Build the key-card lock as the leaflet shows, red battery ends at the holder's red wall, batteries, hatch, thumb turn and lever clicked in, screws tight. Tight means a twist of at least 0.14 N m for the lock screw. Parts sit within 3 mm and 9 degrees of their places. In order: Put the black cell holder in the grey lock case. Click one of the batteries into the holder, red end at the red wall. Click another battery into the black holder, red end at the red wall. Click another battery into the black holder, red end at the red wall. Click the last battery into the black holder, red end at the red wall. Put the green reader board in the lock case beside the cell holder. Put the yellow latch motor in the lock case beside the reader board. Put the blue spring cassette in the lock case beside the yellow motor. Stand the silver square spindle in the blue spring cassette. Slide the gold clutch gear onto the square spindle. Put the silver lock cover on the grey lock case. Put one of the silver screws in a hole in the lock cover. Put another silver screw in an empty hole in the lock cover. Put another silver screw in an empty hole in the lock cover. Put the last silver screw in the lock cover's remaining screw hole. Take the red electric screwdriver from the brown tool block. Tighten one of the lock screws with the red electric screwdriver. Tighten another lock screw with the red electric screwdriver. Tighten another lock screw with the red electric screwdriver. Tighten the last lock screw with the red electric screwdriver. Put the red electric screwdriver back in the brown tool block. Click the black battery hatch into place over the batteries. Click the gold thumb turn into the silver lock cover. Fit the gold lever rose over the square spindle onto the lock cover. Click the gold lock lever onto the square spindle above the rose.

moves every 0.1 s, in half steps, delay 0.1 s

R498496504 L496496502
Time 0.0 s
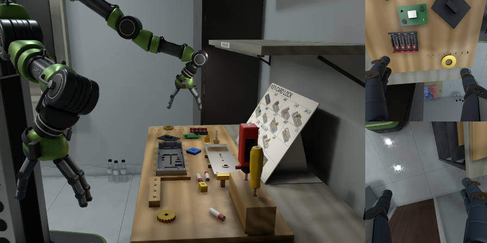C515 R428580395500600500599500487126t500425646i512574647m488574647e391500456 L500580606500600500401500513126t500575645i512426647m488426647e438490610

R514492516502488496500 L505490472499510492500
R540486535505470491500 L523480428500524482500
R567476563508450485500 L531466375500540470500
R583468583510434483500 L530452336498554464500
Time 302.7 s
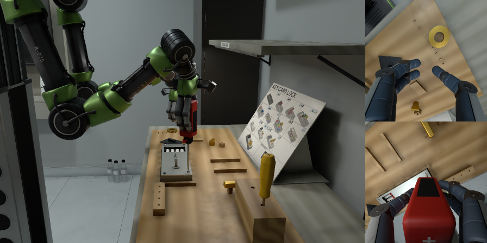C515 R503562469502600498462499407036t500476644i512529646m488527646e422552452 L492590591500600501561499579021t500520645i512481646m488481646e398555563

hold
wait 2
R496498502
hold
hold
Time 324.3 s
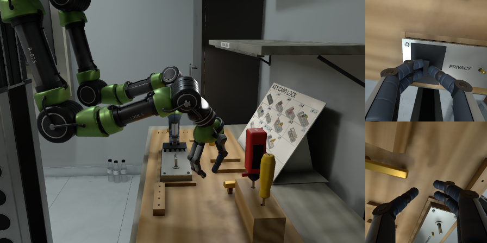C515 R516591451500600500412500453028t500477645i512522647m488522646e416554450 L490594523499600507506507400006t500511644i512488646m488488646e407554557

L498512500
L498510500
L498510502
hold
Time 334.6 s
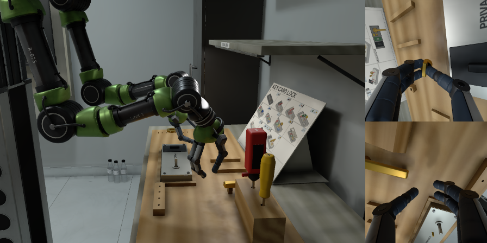C515 R516591451500600500412500453028t500477645i512522647m488522646e416554450 L510594524555582482424558529001t500506643i512488648m488489647e411553555

L473486456559600497500
L473486456558600505500
L475486457555602513500
L475488457552604516500
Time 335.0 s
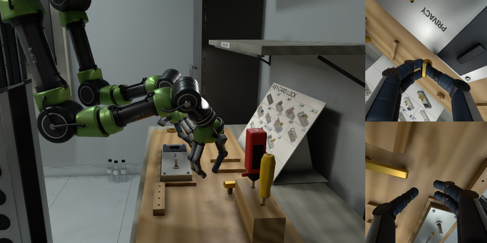C515 R516591451500600500412500453028t500477645i512522647m488522646e416554450 L505592516546586480461540583001t500506643i512488648m488489647e411553551

L477488457550604522500
L475488457545606526500
L477488457541606529500
L475490459535608530500
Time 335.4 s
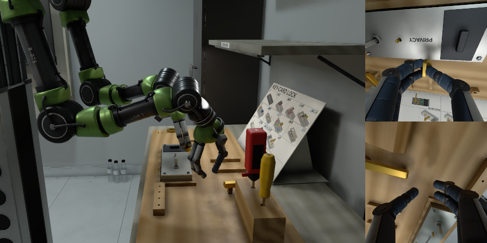C515 R516591451500600500412500453028t500477645i512522647m488522646e416554450 L501591508524596486517510598001t500506643i512488648m488489647e414551546

L475490457527610525500
L473490458518614520500
L473492458509612511500t500474484i500532481m500531482
L472496462503608506500
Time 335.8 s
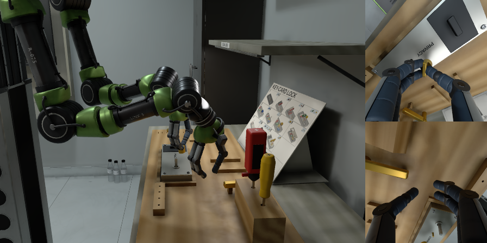C515 R516591451500600500412500453028t500477645i512522647m488522646e416554450 L496589500501600496573502568001t500506643i512488648m488489647e416550542

L476502467500596502500
L481508474498580500500
L488508484498550500500
hold
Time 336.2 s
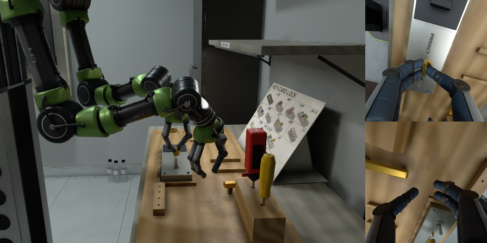C515 R516591451500600500412500453028t500477645i512522647m488522646e416554450 L492589494497600499599504516001t500506643i512488647m488489647e411552545

hold
hold
hold
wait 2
L498498504
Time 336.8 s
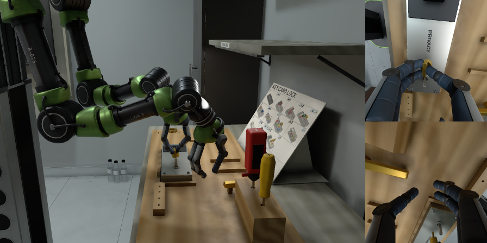C515 R516591451500600500412500453028t500477645i512522647m488522646e416554450 L492590493496600499600504506001t500506643i512488647m488489647e410552546

hold
L498498504500502500500
L498498502
hold
hold
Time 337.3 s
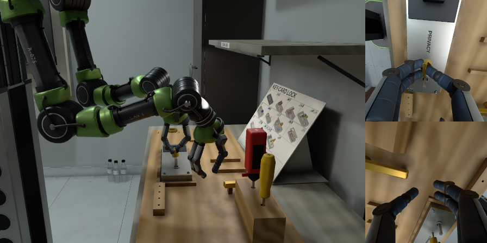C515 R516591451500600500412500453028t500477645i512522647m488522646e416554450 L492590493496600499600504505001t500506643i512488647m488489647e410552546

L500500500499498508500t500475485m500531481
L502500500500496518500
L506502501499494524500
L506502501499494524500
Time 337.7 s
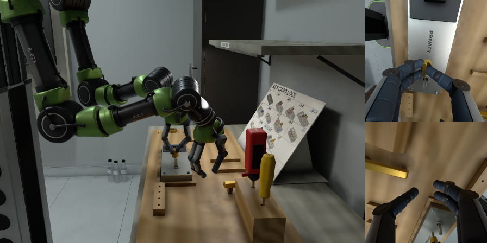C515 R516591451500600500412500453028t500477645i512522647m488522646e416554450 L492590493488599498599512507001t500506643i512488647m488489647e414551544

L504500500498496516500
L500498502
hold
hold
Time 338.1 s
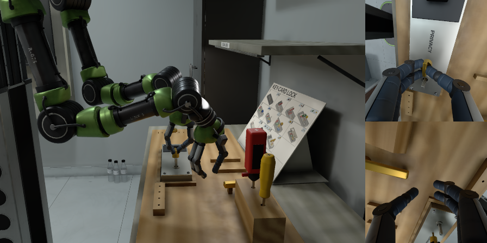C515 R516591451500600500412500453028t500477645i512522647m488522646e416554450 L493591493481598497598519508001t500506643i512488647m488489647e417550543

hold
hold
L500500500502500500500
L498502500
L498506500
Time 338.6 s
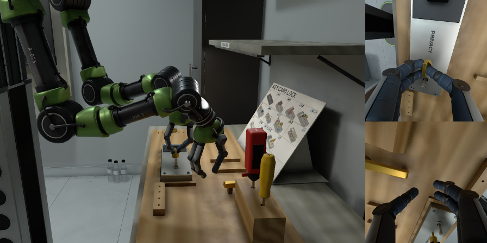C515 R516591451500600500412500453028t500477645i512522647m488522646e416554450 L493591493481598497598519508001t500506643i512488647m488489647e417550543

L498510502
L498512502
L498512502500498500500t500475486i500532480m500532480
L498512502
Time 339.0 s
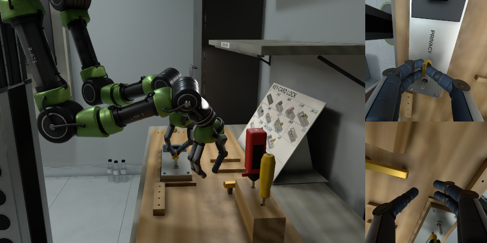C515 R516591451500600500412500453028t500477645i512522647m488522646e416554450 L493592493481598498598519508001t500506643i512488647m488489647e417550542

L498512502
hold
hold
hold
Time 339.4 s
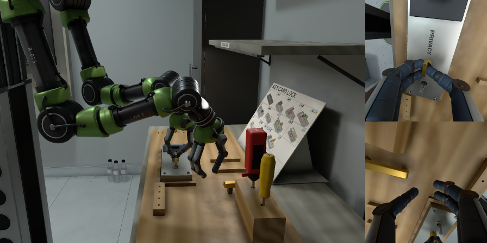C515 R516591451500600500412500453028t500477645i512522647m488522646e416554450 L493594493481598498598519509001t500506643i512489647m488489647e417550543

L498500502t500487494i500518492m500517492
L498498502t500499500i500501500m500501500
L500492502t500502500i500499500m500499500
L502484502500502498500t500503500i500498500m500498500
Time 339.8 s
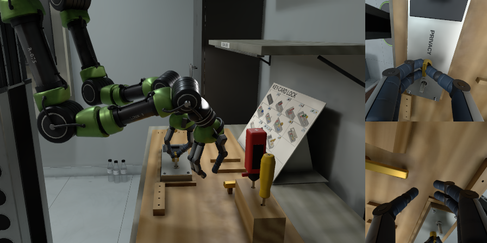C515 R516591451500600500412500453028t500477645i512522647m488522646e416554450 L493594493481598498598519509003t500507643i512487648m488487648e417550543

L506474503501504494500t500504500i500497499m500497499
L512470501501504488500t500506500i500495499m500495499
L514478502502504486500t500507501i500496499m500496499
L514488502501504488500t500506502i500498500m500498500
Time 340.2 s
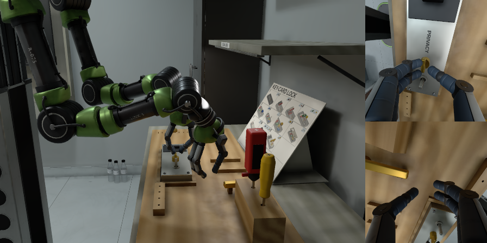C515 R516591451500600500412500453028t500477645i512522647m488522646e416554450 L494590493485599499599515508012t500513643i512484647m488484647e417550542

L508500503501504492500
L504506502i500501500
L498514504
L494518503
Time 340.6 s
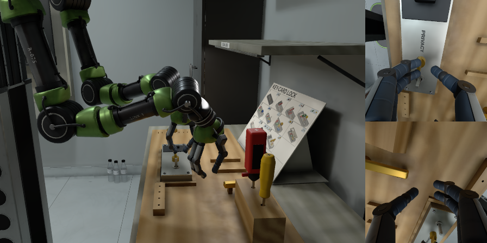C515 R516591451500600500412500453028t500477645i512522647m488522646e416554450 L496591494489599500599511506018t500518645i512483647m488483647e416550543

L492520503
L489526505
L491528505
L491528505i500498501m500498501
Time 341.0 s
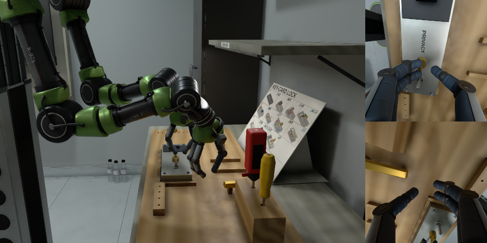C515 R515591451500600500412500453028t500477645i512522647m488522646e416554450 L495592494490599499599510506015t500518645i512485645m488485645e416550543

Li500497502m500497502
Li500496502
Li500495503m500495503
Li500495504m500495504
Li500494504m500494504
R498498500 L493520505t500501500i500493504m500493504
R487498492 L496496503i500492504m500492504
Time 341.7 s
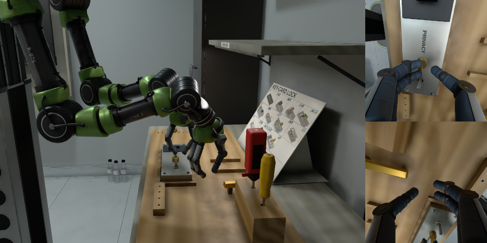C515 R516591451500600500412500453028t500477645i512522647m488522646e416554450 L495592494489599499599511505015t500518645i512486645m488486645e415551543

R474500483 L495468507500498500500i500491504m500491504
R463500475 L492454531500490498500i500491504m500491504
R457498475 L489452559500480496500i500498501m500498501
R459496477 L486472579502474496500i500503498m500503498
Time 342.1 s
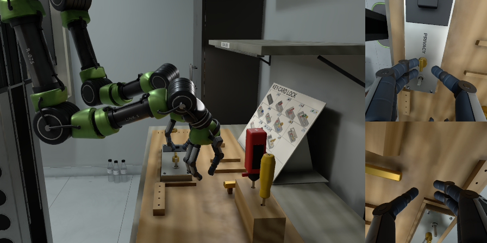C515 R512591447500600500412500453028t500477645i512522647m488522646e413554449 L495587496490599499599510509024t500518645i512477649m488478649e415551544

R462498479 L489490577502474498500i500505498m500505498
R476500485500500500500 L493500554502482500500i500504498m500504498
R489500493 L497502526
hold
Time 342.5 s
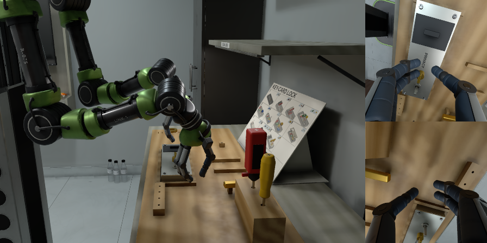C515 R506591444500600500412500453028t500477645i512522647m488522646e408555449 L493585508491600498597509522020t500518645i512482647m488482647e411552548

hold
hold
hold
hold
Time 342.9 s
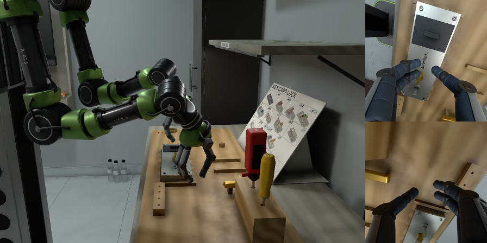C515 R506591444500600500412500453028t500477645i512522647m488522646e408555449 L493585508490600499597510523019t500519645i512482647m488482647e411553549

R498500504
L500500502
hold
R498498502
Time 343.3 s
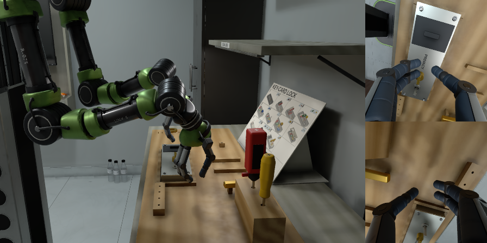C515 R506591444500600500412500453028t500477645i512522647m488522646e408555449 L493585508490600499597510522019t500519645i512482647m488482647e411553549

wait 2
Lt500503501i500497501m500497501
Lt500517504i500484504m500484504
Lt500533504i500467504m500467504
Lt500549500i500452500m500452500
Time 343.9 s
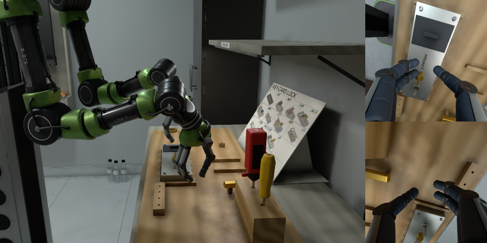C515 R506591444500600500412500453028t500477645i512522647m488522646e408555449 L494585508491600499597510522035t500527648i512474649m488474649e411553549

Lt500540497i500461497m500461497
Lt500527495i500472495m500472495
hold
hold
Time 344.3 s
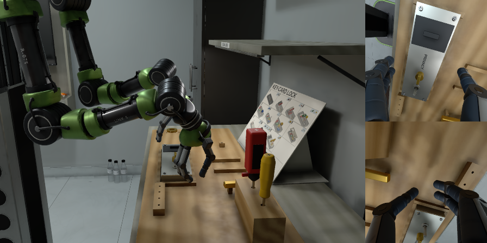C515 R506591444500600500412500453028t500477645i512522647m488522646e408555449 L494585508490600499597510522125t500572646i512430648m488430648e411553549

hold
L495502522500492498500t500492500i500508500m500508500
L495504544500486498500t500488500i500512500m500512500
L492508567502478498500t500488500i500511500m500511500
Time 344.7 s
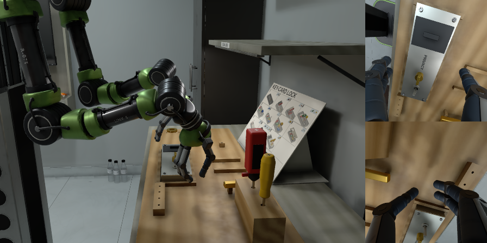C515 R506591444500600500412500453028t500477645i512522647m488522646e408555449 L493585509491600499597509524123t500571646i512431647m488431647e411553549

L492508580502474498500t500489499i500510499m500510499
L489512589502470498500t500489500i500511500m500511500
L491512594502468496500t500488500i500511500m500511500
L488514597504466497500t500488500i500512500m500512500
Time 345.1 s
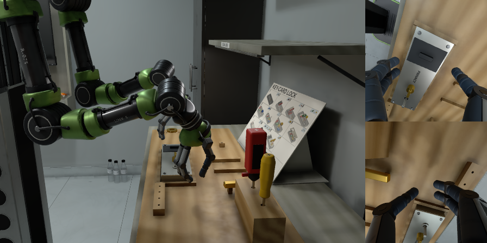C515 R506591444500600500412500453028t500477645i512522647m488522646e408555449 L492587523492600498592508540094t500556645i512445647m488445647e407554553

L490512598504466497500t500488496i500511497m500511497
L490512598504466498500t500488491i500511493m500511493
L490512598502466498500t500487485i500513487m500513487
L490512598502466498500t500491491i500508492m500508492
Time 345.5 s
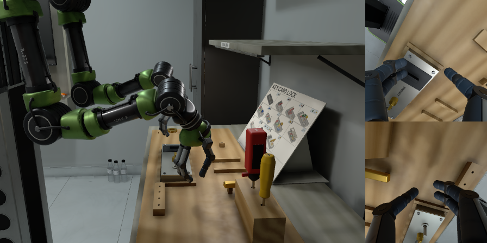C515 R506591444500600500412500453028t500477645i512522647m488522646e408555449 L491589540494600499582506557064t500541640i512459643m488459643e401555558

L488512597504466498500t500492499i500506499m500506499
L490512598504466497500t500498496i500501496m500501496
L490512598504466497500t500495498i500504499m500504499
L490512598502466496500t500486492i500512495m500512495
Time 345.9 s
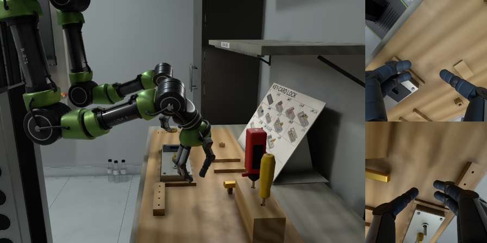C515 R506591444500600500412500453028t500477645i512522647m488522646e408555449 L489592557495600499568504573048t500532633i512467636m488467636e397555560

L490512596502466498500t500500498i500501496m500501496
L490512596502466498500i500500496m500500496
L490512596502466498500
L490514598502466496500t500504500
